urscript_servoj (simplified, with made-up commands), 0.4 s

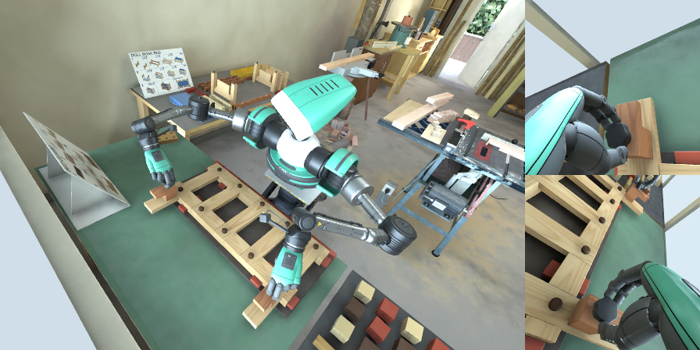R joints 111 62 -87 83 125 -82 -62, 545 -272 136, 0 -1 -100, 11 99 -1, 30, tips 14 24 124, 24 70 125, 6 68 125, -10 42 56, -22 42 51. L joints 104 67 -77 115 61 -89 68, 553 290 136, 0 1 -100, -92 -40 0, 29, tips 15 -24 124, 24 -69 125, 6 -68 125, -10 -43 56, -22 -42 51. Torso joints 163. Base. Camera 914 402 849, -64 -42 -65, -65 74 16
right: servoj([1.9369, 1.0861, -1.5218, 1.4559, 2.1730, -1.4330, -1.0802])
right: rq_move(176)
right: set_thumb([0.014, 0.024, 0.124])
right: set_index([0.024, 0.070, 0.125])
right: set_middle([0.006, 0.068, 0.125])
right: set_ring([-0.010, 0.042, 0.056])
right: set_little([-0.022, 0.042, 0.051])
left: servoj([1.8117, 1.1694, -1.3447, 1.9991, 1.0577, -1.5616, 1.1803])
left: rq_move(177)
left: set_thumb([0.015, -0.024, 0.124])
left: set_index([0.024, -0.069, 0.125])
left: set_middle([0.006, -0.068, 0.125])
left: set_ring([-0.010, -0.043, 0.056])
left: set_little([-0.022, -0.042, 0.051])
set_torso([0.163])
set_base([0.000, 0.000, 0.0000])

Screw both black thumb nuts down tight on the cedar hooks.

right: servoj([2.0344, 1.3035, -1.6009, 1.8865, 1.6693, -1.0872, 0.0179])
right: rq_move(218)
right: set_thumb([0.018, 0.045, 0.118])
right: set_index([0.022, 0.058, 0.122])
right: set_middle([0.006, 0.061, 0.123])
right: set_ring([-0.011, 0.043, 0.055])
right: set_little([-0.021, 0.042, 0.052])
left: servoj([1.7234, 1.3014, -1.2514, 1.8591, 1.5591, -1.1611, 0.0710])
left: rq_move(217)
left: set_thumb([0.015, -0.043, 0.119])
left: set_index([0.023, -0.059, 0.123])
left: set_middle([0.006, -0.059, 0.122])
left: set_ring([-0.011, -0.044, 0.055])
left: set_little([-0.021, -0.041, 0.051])
set_base([0.000, 0.000, 0.0001])
